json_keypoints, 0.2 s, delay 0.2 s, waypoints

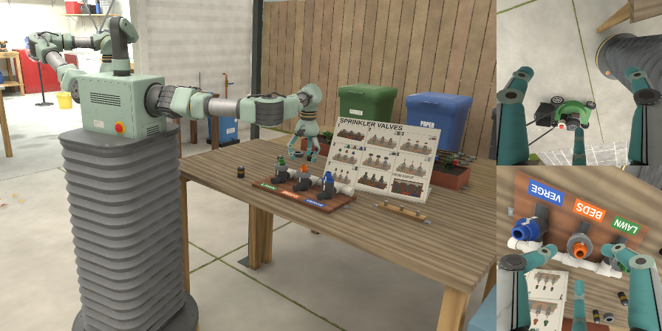R 348 -616 156, 0 1 -100, 43 90 1, 75, tips 0 -46 146, 40 23 147, -40 23 146. L 334 384 313, 0 0 -100, 0 -100 0, 142, tips 0 82 147, 71 -41 147, -71 -41 147. Base. Camera -1131 -1144 644, 84 44 -32, 47 -88 2
{"right": {"points": [347.5, -616.5, 276.4, 327.3, -658.6, 155.9, 368.4, -572.4, 156.8], "thumb": [0.0, -45.7, 146.3], "index": [39.6, 22.9, 146.7], "middle": [-39.6, 23.0, 146.4]}, "left": {"points": [333.7, 384.6, 433.4, 333.5, 303.4, 313.5, 333.5, 465.5, 313.3], "thumb": [0.0, 82.0, 146.6], "index": [71.1, -41.1, 146.5], "middle": [-71.1, -41.0, 146.5]}, "base": [0.0, 0.0, 0.000]}

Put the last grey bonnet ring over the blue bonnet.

{"right": {"points": [347.3, -615.3, 277.0, 326.7, -657.5, 156.6, 368.7, -571.3, 157.4], "thumb": [0.0, -45.5, 146.2], "index": [40.1, 23.4, 146.8], "middle": [-39.5, 23.3, 146.5]}, "left": {"points": [333.7, 386.1, 432.9, 333.6, 304.9, 313.0, 333.6, 467.0, 312.8]}, "base": [-1.4, -3.9, 0.018]}
